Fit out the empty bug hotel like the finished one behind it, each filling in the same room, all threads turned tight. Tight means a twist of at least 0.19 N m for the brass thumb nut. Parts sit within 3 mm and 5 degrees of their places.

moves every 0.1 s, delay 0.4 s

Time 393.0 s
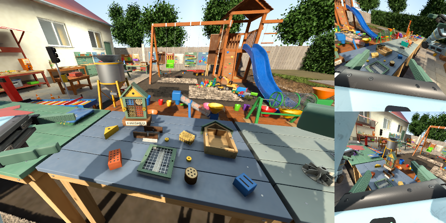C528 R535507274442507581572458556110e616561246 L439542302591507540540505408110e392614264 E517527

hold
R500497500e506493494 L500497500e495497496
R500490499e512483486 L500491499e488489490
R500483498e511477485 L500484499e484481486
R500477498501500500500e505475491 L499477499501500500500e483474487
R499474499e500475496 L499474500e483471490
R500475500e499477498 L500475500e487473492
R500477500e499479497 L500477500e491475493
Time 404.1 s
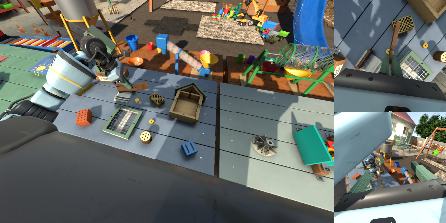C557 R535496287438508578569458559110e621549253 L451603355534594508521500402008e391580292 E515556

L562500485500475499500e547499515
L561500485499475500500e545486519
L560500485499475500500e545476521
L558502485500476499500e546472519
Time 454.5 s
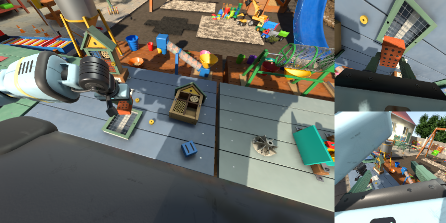C557 R535496287438508578569458559110e621549253 L453601327500595533400500498051e378552292 E515556

L562500502500508499500
L562499503501508500500
L562500503501509500500
L562499503500508499500
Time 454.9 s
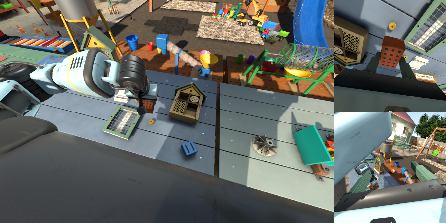C557 R535496287438508578569458559110e621549253 L480600329503595533401500510051e402555308 E515556

L559500503500508499500
L554502502501507499500
L536508502501505499500
L518513501
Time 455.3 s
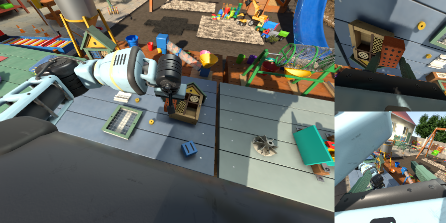C557 R535496287438508578569458559110e621548253 L507601330507594532402500522051e426556314 E515556

L506511501500501500500
L501505501
L500501500
hold
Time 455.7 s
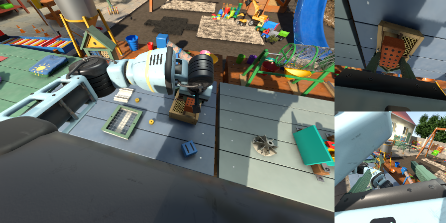C557 R535496287438508578569458559110e621548253 L528601331510594531405500531051e446556314 E515556

hold
hold
L500504500
L500509501
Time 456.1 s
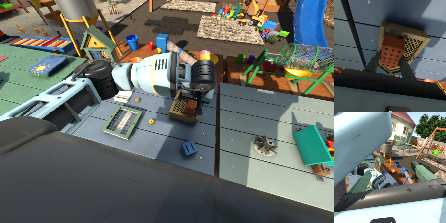C557 R535496287438508578569458559110e621548253 L531605331511594531405500532051e448557313 E515556

L500510501
L500508500
L500507500
L500508500
L500511500
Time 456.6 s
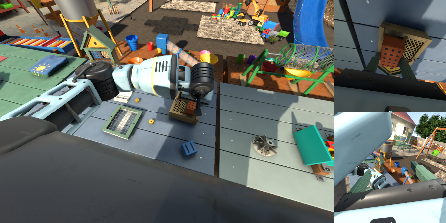C557 R535496287438508578569458559110e621548253 L531608331511594531405500532051e448558313 E515556

L500515499
L500514499
L500511500
L500505500
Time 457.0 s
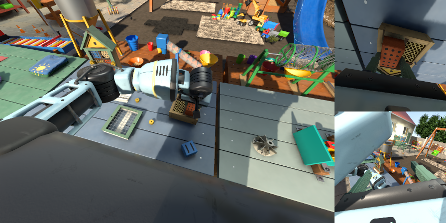C557 R535496287438508578569458559110e621548253 L531612331511594531405500532051e448560313 E515556

hold
hold
L500500500500500500510
L500500500500500500508
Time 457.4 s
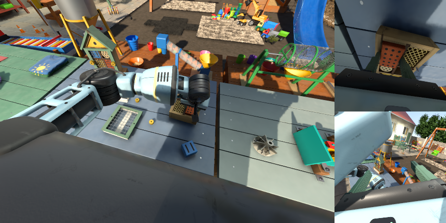C557 R535496287438508578569458559110e621548253 L531618331511594531405500532051e448563312 E515556

hold
hold
hold
hold
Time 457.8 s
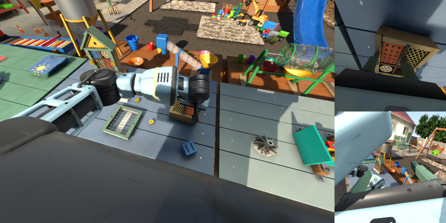C557 R535496287438508578569458559110e621548253 L531618331511594531405500532061e448563312 E515556

R499513501494501497500 L499487501
R497527503487501493500 L495475503500499500500
R495542504480502490500 L480472512500497499500
R494553504474503487500 L462478521500494499500
R493560504471505484500 L450486529500492499500
R493563504470506483500 L445493531499492499500
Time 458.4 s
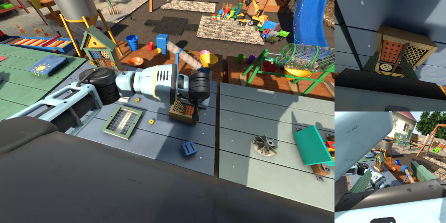C557 R535500288439514578569460561110e621548253 L530614332511594531405500532059e448562312 E515556

R494565503470507483500 L443497532499492499500
R495565501472508484496e487490513 L444496532500492499500
R495564500474510486500e493484507 L444496532500492499500
R496563498477511487495e491491509 L444496532500491499500
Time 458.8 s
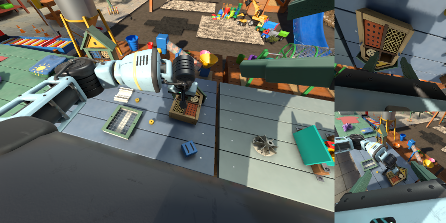C557 R533523289451554568565471570110e619544255 L514606341509594532403502523059e435557314 E515556

R494562497481511489500e489497511 L444497532501491499500
R493562496483512492492e486506512 L443497532501491499500
R493561495487513494500e488516511 L444496531500492499500
R493561494491513496491e486528510 L447496530500492499500
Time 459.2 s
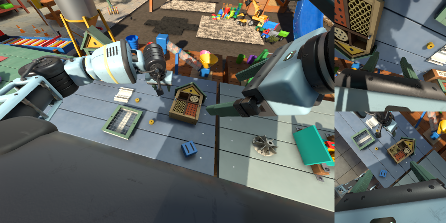C557 R531548290471583548569483571106e614539261 L492605353508594533401503513059e415555312 E515556

R492561492494513499500e490535505 L454496527501493500500
R492559491497514502490e494538500 L464498521501495500500
R492555491500513505500e498537494 L476497514501496500500
R492550491502512506497 L486499507
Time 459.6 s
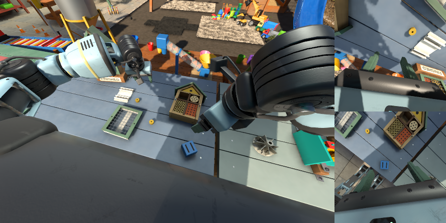C557 R528578288491596527580491559086e608542266 L465603368505594534400505499059e400554307 E515556

R494537493502509505500 L495499503500499500500
R496524495502506504500 L499500501
R498512498
R499506499501501501500 L500500500
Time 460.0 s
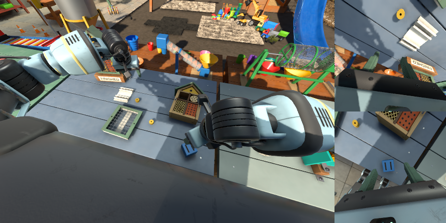C557 R525600284493597525589495545074e605557266 L452602375503594535400506492059e394552304 E515556

hold
R500500499
hold
hold
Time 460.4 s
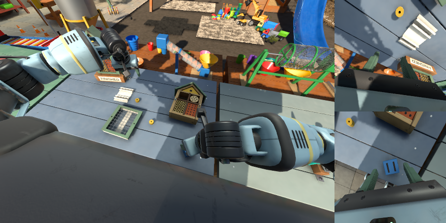C557 R523611282490595528593500536071e605567263 L450602376502594535401506491059e393552304 E515556

R501514499499500500500
R501527497
R501527497
R500519499
R500514500
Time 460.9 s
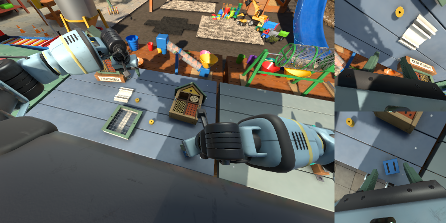C557 R523612282489595529594500535071e605567263 L450602376502594535401506491059e393552304 E515556

R500512500
R501507500
hold
R500500500
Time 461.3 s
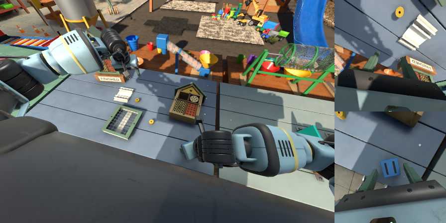C557 R523621281489595528594500535071e606573260 L450602376502594535401506491059e393552304 E515556

hold
hold
hold
R500500500500499500469
